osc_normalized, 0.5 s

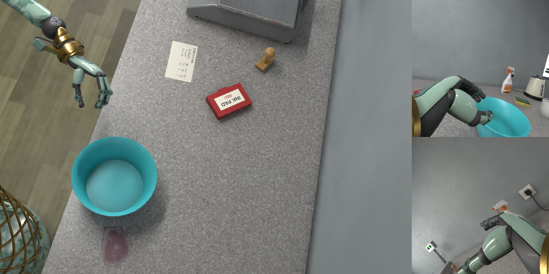R 363 -306 280, 41 91 5, 91 -42 7, 81, tips 13 -10 103, 18 89 104, 3 90 105. L 390 133 169, -3 -90 -44, -95 16 -26, 28, tips 13 -20 104, 18 -59 105, 4 -62 105. Camera 439 -411 1212, 19 40 -90, 98 -8 17

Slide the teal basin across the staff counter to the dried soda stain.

[-0.001, -0.002, -0.002, 0.000, 0.000, 0.000, -1.00, 0.000, 0.000, 0.000, 0.000, 0.000, 0.000, 0.000, 0.000, 0.000, -0.094, -0.238, -0.216, 0.430, -0.344, -0.161, 0.23, 0.000, 0.000, 0.000, 0.000, 0.000, 0.000, 0.000, 0.000, 0.000]
